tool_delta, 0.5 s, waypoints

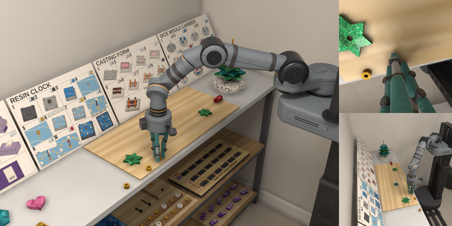R -34 1047 1392, 0 100 0, 17 0 99, 20. Base. Camera 1075, 0 52 85, 100 -1 0

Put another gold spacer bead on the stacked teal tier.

R446652405500501501495 B500500500
